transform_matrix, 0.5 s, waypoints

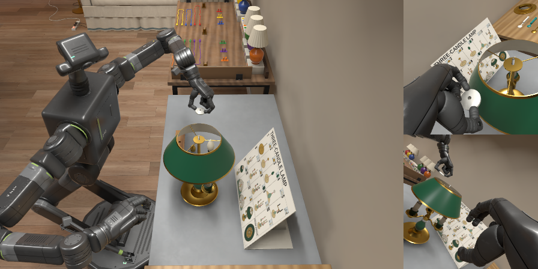R 331 -374 340, 35 54 -76, 41 64 65, 49, tips 15 15 124, 24 79 125, 6 78 125, -10 40 66, -22 39 60. L 440 111 363, -9 -30 -95, -96 28 0, 20, tips 17 -23 107, 17 -70 108, 6 -45 63, -10 -43 56, -22 -42 51. Base. Camera 612 -890 1197, -12 72 -69, 99 16 0
right matrix: -0.842 0.412 0.349 0.331 0.540 0.643 0.543 -0.374 -0.001 0.645 -0.764 0.340; gripper: 0.049; thumb: 0.015 0.015 0.124; index: 0.024 0.079 0.125; middle: 0.006 0.078 0.125; ring: -0.010 0.040 0.066; little: -0.022 0.039 0.060
left matrix: -0.268 -0.959 -0.090 0.440 -0.912 0.283 -0.297 0.111 0.310 0.003 -0.951 0.363; gripper: 0.020; thumb: 0.017 -0.023 0.107; index: 0.017 -0.070 0.108; middle: 0.006 -0.045 0.063; ring: -0.010 -0.043 0.056; little: -0.022 -0.042 0.051
base: 0.000 0.000 0.000

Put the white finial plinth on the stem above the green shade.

right matrix: -0.842 0.412 0.349 0.332 0.540 0.643 0.544 -0.374 0.000 0.646 -0.763 0.340; index: 0.024 0.078 0.125; little: -0.021 0.039 0.060
left matrix: -0.359 -0.926 -0.119 0.476 -0.880 0.378 -0.286 0.000 0.310 0.002 -0.951 0.370; gripper: 0.005; thumb: 0.017 -0.028 0.105; index: 0.018 -0.063 0.106; middle: 0.006 -0.045 0.064; ring: -0.010 -0.042 0.056; little: -0.021 -0.041 0.051
